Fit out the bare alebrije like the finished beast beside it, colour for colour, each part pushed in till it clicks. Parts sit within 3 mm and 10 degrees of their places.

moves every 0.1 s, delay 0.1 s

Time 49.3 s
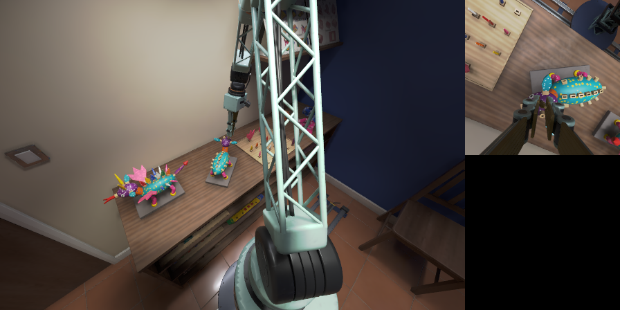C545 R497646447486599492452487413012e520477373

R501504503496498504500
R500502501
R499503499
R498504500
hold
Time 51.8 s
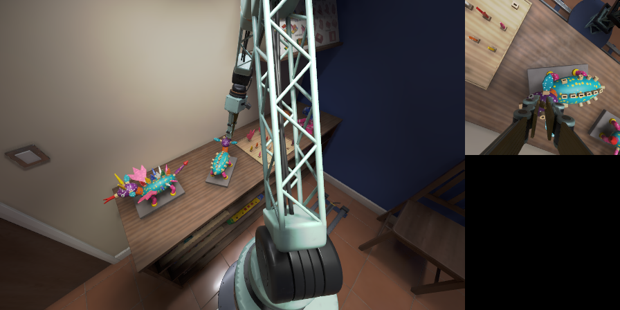C545 R497649448482598488455481413012e521481378

hold
hold
hold
hold
R501493500
R503484501
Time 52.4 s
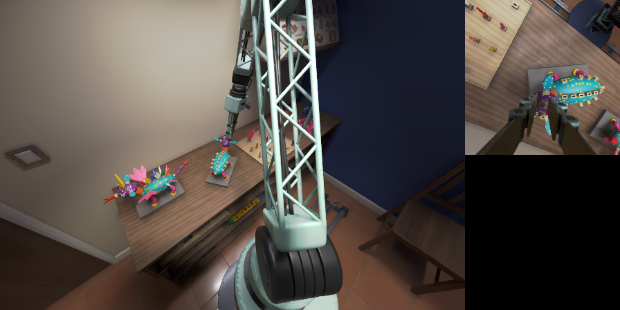C545 R497649448482598488455481413023e521481378

R505473502
R505469503
R507471503499501500500
R511479505500501500505
R523489510500503500500
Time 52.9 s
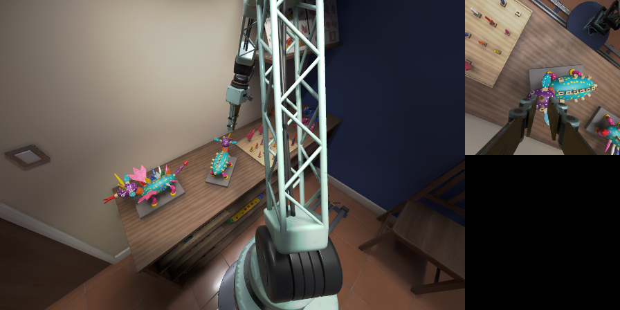C545 R499636449482598488454481413023e523475372

R535496513501504499500
R545507516502505499500
R548516517502505498500
R549522517502505498500
R549524517502505497500
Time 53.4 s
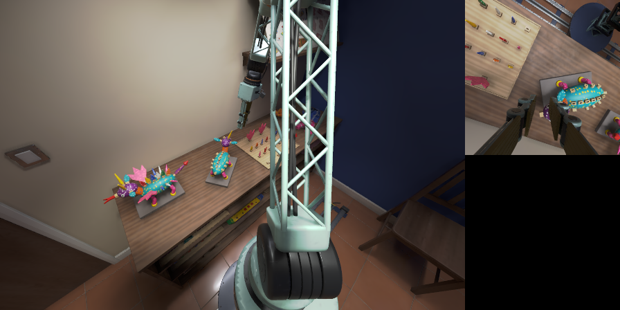C545 R515635455482598491449483416028e533476374

R549526517503506497500
R548526517503506496500
R548527516504506496500
R548527516504506496500
R548527517503506495500
